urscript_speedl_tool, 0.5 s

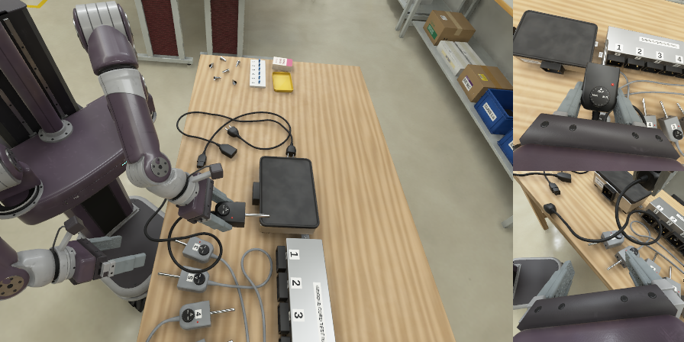R -249 678 263, 63 62 46, 76 -36 -55, 94. L -26 626 339, 64 77 2, 0 2 -100, 54. Camera 799, 6 80 60, 100 -8 0

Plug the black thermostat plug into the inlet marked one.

speedl(in_tool([-0.001, 0.000, -0.001, 0.00, 0.00, 0.00]), a=5) # right
rq_move(0) # right
speedl(in_tool([-0.092, 0.093, 0.145, 0.00, 0.00, 0.00]), a=5) # left
rq_move(134) # left
